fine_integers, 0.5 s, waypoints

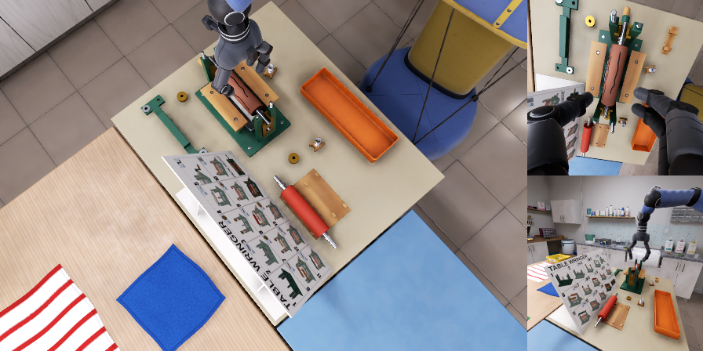R 747 -338 222, -1 1 -100, -100 3 1, 66, tips 0 -49 177, 15 40 178, -15 40 178. Base. Camera 1065 18 1107, -18 -18 -97, -63 77 -3
74728,-33753,22228,-21825,22563,210,6629,0,-4864,17693,1517,4008,17833,-1517,4021,17824,0,0,0

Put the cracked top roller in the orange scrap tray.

75179,-35746,17735,-20062,24242,-1,4993,0,-3634,17594,1517,3356,17738,-1517,3350,17727,6,-19,-2
